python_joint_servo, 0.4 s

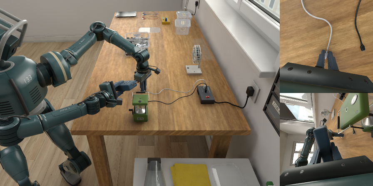R joints 92 -22 -97 62 -2 21 -17, 333 397 152, -25 96 -14, 37 -4 -93, 30. L joints 37 113 -53 100 -74 73 6, 282 583 12, 1 0 -100, 25 -97 0, 11. Torso joints 182. Camera 1038 -123 761, -60 53 -60, 69 73 -3
right.servo_j([1.598, -0.375, -1.695, 1.089, -0.032, 0.361, -0.289])
right.gripper.move(0.030)
left.servo_j([0.638, 1.971, -0.921, 1.750, -1.290, 1.274, 0.109])
left.gripper.move(0.011)
torso.move(0.182)

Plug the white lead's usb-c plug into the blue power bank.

right.servo_j([1.596, -0.374, -1.693, 1.091, -0.033, 0.360, -0.291])
right.gripper.move(0.000)
left.servo_j([0.640, 1.974, -0.916, 1.750, -1.286, 1.280, 0.109])
left.gripper.move(0.000)
